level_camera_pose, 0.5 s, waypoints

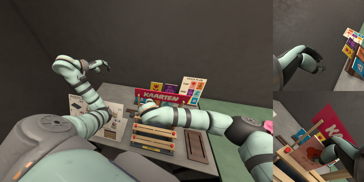R 70 464 317, 9 98 18, 19 -19 96, 18, tips 12 22 105, 19 53 106, 4 54 106. L -182 307 476, 35 86 37, -60 51 -62, 20, tips 12 -23 105, 20 -56 106, 5 -56 106. Base. Head 28 44. Camera 747, 0 70 71, 100 0 0
R518616329509598518519481596018t500500500i500500500m500500500 L454577369535586537440551438020t500500500i500500500m500500500 B500500500 E500500

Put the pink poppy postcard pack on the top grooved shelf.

R517600330509598518519481596023t499498500i499504500m500504500 Li500499500
